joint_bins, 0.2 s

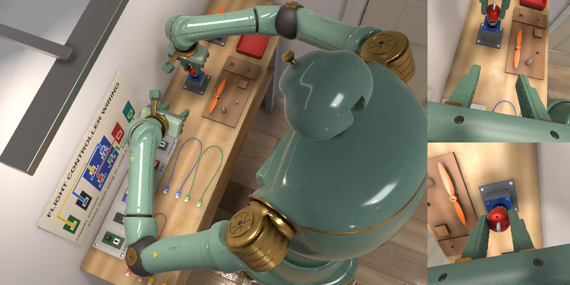R joints 64 14 -64 69 95 -117 -20, 536 -103 110, -1 -1 -100, 96 26 -1, 27. L joints 48 36 -57 105 92 -69 -5, 468 45 162, 18 -68 -71, -97 -25 0, 50. Torso joints 397. Base. Camera -36 372 1427, 26 -23 -94, -79 -61 -7

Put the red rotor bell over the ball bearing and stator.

125 129 129 125 123 133 116 50 128 128 128 128 128 128 128 115 128 128 128 128
